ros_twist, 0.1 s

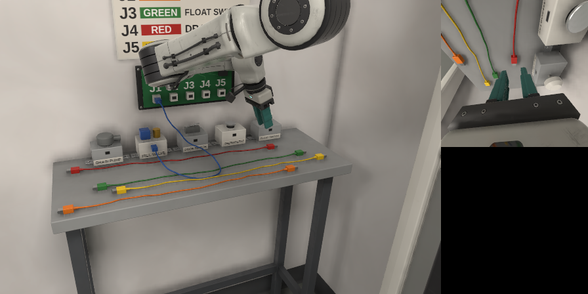R 796 -217 951, 2 -34 -94, 100 8 -1, 28. Base. Camera -176 353 1371, 84 -36 -42, -38 -92 2

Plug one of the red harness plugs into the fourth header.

twist: {linear: {x: -0.002, y: -0.055, z: -0.126}, angular: {x: -0.03, y: -0.07, z: -0.46}}
gripper: {position: 0.028}
cmd_vel: {linear: {x: 0.000, y: 0.000}, angular: {z: 0.00}}
